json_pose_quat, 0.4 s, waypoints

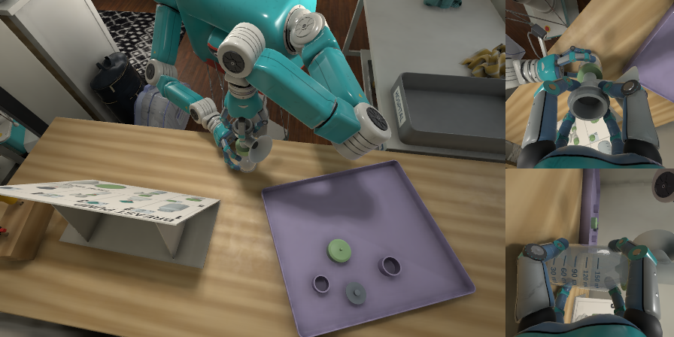R 356 280 51, 16 98 -15, 72 -1 69, 76, tips 0 -47 123, 43 0 123, 0 42 123, -47 0 123. L 355 285 186, 3 -3 -100, -57 82 -4, 41, tips 0 25 121, 26 0 121, 0 -29 122, -27 0 122. Base. Camera 629 558 663, -36 -33 -87, -63 77 -3
{"right": {"position": [0.356, 0.280, 0.051], "rotation": [0.204, -0.351, -0.673, -0.618], "gripper": 0.076, "thumb": [0.000, -0.047, 0.123], "index": [0.043, 0.000, 0.123], "middle": [0.000, 0.042, 0.123], "ring": [-0.047, 0.000, 0.123]}, "left": {"position": [0.355, 0.285, 0.186], "rotation": [0.012, -0.297, 0.955, -0.018], "gripper": 0.041, "thumb": [0.000, 0.025, 0.121], "index": [0.026, 0.000, 0.121], "middle": [0.000, -0.029, 0.122], "ring": [-0.027, 0.000, 0.122]}, "base": [0.000, 0.000, 0.000]}

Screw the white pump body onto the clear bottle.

{"right": {"position": [0.356, 0.280, 0.049], "rotation": [0.205, -0.348, -0.672, -0.621], "gripper": 0.061, "thumb": [0.000, -0.012, 0.113], "index": [-0.008, 0.005, 0.096], "middle": [0.001, -0.009, 0.095], "ring": [0.005, 0.005, 0.100]}, "left": {"position": [0.355, 0.285, 0.185], "rotation": [0.010, -0.306, 0.952, -0.022], "gripper": 0.030, "thumb": [0.000, 0.026, 0.121], "index": [0.026, 0.000, 0.122], "middle": [0.000, -0.029, 0.123], "ring": [-0.027, 0.000, 0.123]}}
